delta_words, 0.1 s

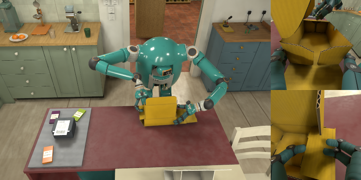R 77 1029 1005, 28 69 -66, -96 15 -25, 41, tips 0 -31 129, 12 30 131, -12 23 129. L 267 1069 1017, -93 38 -1, -2 -2 100, 126, tips 0 79 144, 12 -78 145, -12 -80 144. Base. Camera 1113, 0 64 76, 100 0 0

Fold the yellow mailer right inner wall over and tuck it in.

R left 5 up 7 away 7 tipaway 4 cw 1 tipright 3 open 1t500500500i500500501m500503502 L left 1 down 1 tipaway 0t500496502i500507503m500501501 B500500500
